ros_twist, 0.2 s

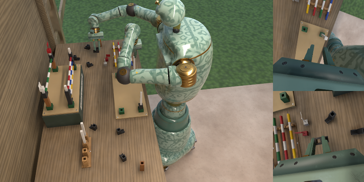R 519 -411 83, 1 50 -87, 100 -1 0, 21. L 289 -125 218, 1 -12 -99, -100 -6 -1, 30. Base. Camera 422 1055 1188, -9 -67 -74, -99 14 0

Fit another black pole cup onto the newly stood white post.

right_twist: {linear: {x: -0.083, y: 0.094, z: 0.107}, angular: {x: 0.01, y: 0.01, z: 0.69}}
right_gripper: {position: 0.013}
left_twist: {linear: {x: 0.120, y: 0.197, z: 0.054}, angular: {x: -0.05, y: -0.01, z: 0.62}}
left_gripper: {position: 0.030}
cmd_vel: {linear: {x: 0.000, y: 0.000}, angular: {z: 0.00}}
